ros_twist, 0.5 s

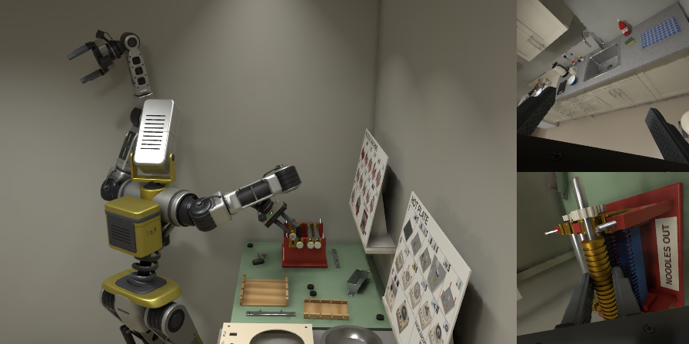R 447 -318 994, 40 -63 -67, -36 56 -74, 23. L -21 277 1624, -78 47 -42, 59 31 -75, 110. Base. Camera -1197 -1330 1806, 78 55 -29, 58 -82 -1

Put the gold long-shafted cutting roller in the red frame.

right_twist: {linear: {x: 0.000, y: 0.001, z: -0.024}, angular: {x: 0.00, y: 0.00, z: 0.00}}
right_gripper: {position: 0.000}
left_twist: {linear: {x: 0.000, y: 0.000, z: 0.000}, angular: {x: 0.00, y: 0.00, z: 0.00}}
left_gripper: {position: 0.110}
cmd_vel: {linear: {x: 0.000, y: 0.000}, angular: {z: 0.000}}
